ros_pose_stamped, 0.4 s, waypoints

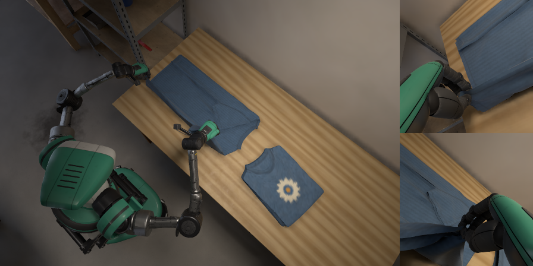R 658 -218 985, 15 1 -99, 99 6 15, 0, tips 15 48 121, 22 57 125, 3 55 124, -12 51 121, -28 53 109. L 679 276 882, 2 0 -100, -100 -1 -2, 0, tips 14 -50 120, 22 -57 126, 3 -57 125, -13 -50 122, -28 -52 109. Base. Camera 361 -434 2077, 23 21 -95, 68 -74 0
right_pose: {position: {x: 0.6578, y: -0.2182, z: 0.9851}, orientation: {x: 0.684, y: 0.725, z: 0.056, w: 0.053}}
right_gripper: {position: 0.0000}
right_thumb: {thumb_x: 0.0147, thumb_y: 0.0484, thumb_z: 0.1206}
right_index: {index_x: 0.0223, index_y: 0.0569, index_z: 0.1253}
right_middle: {middle_x: 0.0028, middle_y: 0.0546, middle_z: 0.1239}
right_ring: {ring_x: -0.0124, ring_y: 0.0512, ring_z: 0.1213}
right_little: {little_x: -0.0277, little_y: 0.0528, little_z: 0.1091}
left_pose: {position: {x: 0.6794, y: 0.2761, z: 0.8821}, orientation: {x: -0.709, y: 0.705, z: -0.007, w: 0.005}}
left_gripper: {position: 0.0000}
left_thumb: {thumb_x: 0.0141, thumb_y: -0.0500, thumb_z: 0.1200}
left_index: {index_x: 0.0220, index_y: -0.0572, index_z: 0.1256}
left_middle: {middle_x: 0.0033, middle_y: -0.0566, middle_z: 0.1251}
left_ring: {ring_x: -0.0127, ring_y: -0.0503, ring_z: 0.1217}
left_little: {little_x: -0.0277, little_y: -0.0524, little_z: 0.1093}
base: {forward: 0.0000, left: 0.0000, turn_left: 0.000}

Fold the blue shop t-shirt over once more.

right_pose: {position: {x: 0.7080, y: -0.2185, z: 0.9902}, orientation: {x: 0.683, y: 0.722, z: 0.081, w: 0.077}}
right_thumb: {thumb_x: 0.0213, thumb_y: 0.0798, thumb_z: 0.0988}
right_index: {index_x: 0.0191, index_y: 0.0322, index_z: 0.1132}
right_middle: {middle_x: 0.0049, middle_y: 0.0448, middle_z: 0.1191}
right_ring: {ring_x: -0.0124, ring_y: 0.0517, ring_z: 0.1213}
right_little: {little_x: -0.0276, little_y: 0.0534, little_z: 0.1091}
left_pose: {position: {x: 0.6994, y: 0.2758, z: 0.8840}, orientation: {x: -0.710, y: 0.705, z: -0.007, w: 0.004}}
left_thumb: {thumb_x: 0.0207, thumb_y: -0.0805, thumb_z: 0.0997}
left_index: {index_x: 0.0196, index_y: -0.0316, index_z: 0.1130}
left_middle: {middle_x: 0.0047, middle_y: -0.0442, middle_z: 0.1193}
left_little: {little_x: -0.0276, little_y: -0.0524, little_z: 0.1093}
